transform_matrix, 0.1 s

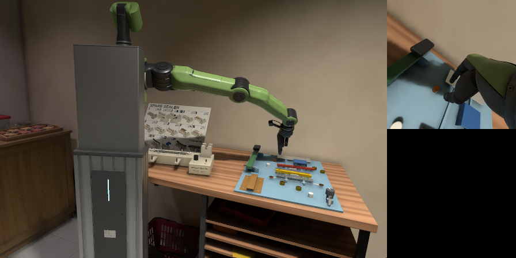R 216 -771 890, 0 1 -100, 97 -26 0, 16, tips 15 25 124, 15 68 125, 6 44 74, -10 40 66. Base. Camera -1015 -333 1235, 98 2 -20, 3 -100 4
matrix: 0.256 0.967 -0.001 0.216 0.967 -0.256 0.010 -0.771 0.009 -0.004 -1.000 0.890; gripper: 0.016; thumb: 0.015 0.025 0.124; index: 0.015 0.068 0.125; middle: 0.006 0.044 0.074; ring: -0.010 0.040 0.066
base: 0.000 0.000 0.000

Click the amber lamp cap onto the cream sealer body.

matrix: 0.281 0.960 -0.009 0.221 0.959 -0.281 0.037 -0.761 0.033 -0.019 -0.999 0.876; gripper: 0.015; thumb: 0.015 0.025 0.125; ring: -0.010 0.040 0.067
